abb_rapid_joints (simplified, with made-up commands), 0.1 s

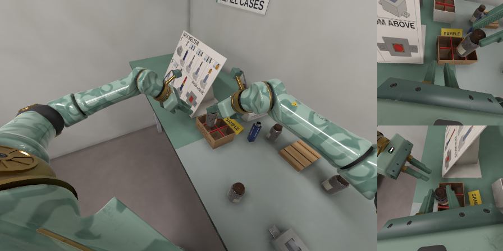R joints 80 1 -76 73 -126 56 -16, 551 186 1007, 27 70 -66, 94 -35 1, 29. L joints 41 62 -36 105 -117 63 -35, 543 288 960, 50 -49 -71, -70 -72 0, 20. Torso joints 327. Base. Camera 139 42 1364, 59 36 -73, 52 -85 0
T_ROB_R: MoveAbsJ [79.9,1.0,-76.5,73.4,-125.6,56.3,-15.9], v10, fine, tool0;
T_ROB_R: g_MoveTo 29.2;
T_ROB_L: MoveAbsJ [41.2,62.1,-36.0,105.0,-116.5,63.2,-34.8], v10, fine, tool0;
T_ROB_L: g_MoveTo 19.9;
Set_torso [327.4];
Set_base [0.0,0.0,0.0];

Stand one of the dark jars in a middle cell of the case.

T_ROB_R: MoveAbsJ [79.6,0.7,-76.5,73.2,-126.0,55.9,-15.6], v40, fine, tool0;
T_ROB_R: g_MoveTo 0.2;
T_ROB_L: MoveAbsJ [41.2,62.1,-35.9,105.0,-116.4,63.2,-34.9], v10, fine, tool0;
Set_base [0.1,0.0,0.0];
